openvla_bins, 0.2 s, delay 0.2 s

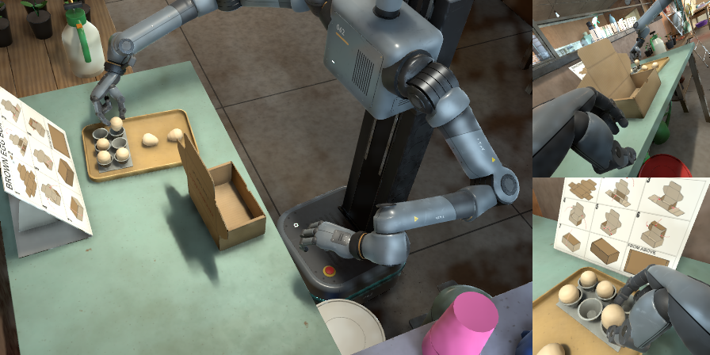R -462 -180 1726, 26 87 41, -86 41 -31, 17, tips 16 23 123, 26 69 125, 6 44 67, -13 41 60. L 132 162 1426, -28 36 89, 88 47 9, 31, tips 17 -23 124, 26 -71 125, 6 -70 124, -15 -71 121. Base. Camera 2080, 4 -64 -76

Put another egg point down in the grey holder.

128 130 130 128 128 128 7 128 128 128 128 128 128 128 128 128 128 128 128 128 128 128 128 128 128 82 128 128 128 128 128 128 128 128 128 128 128 128 128 128 128
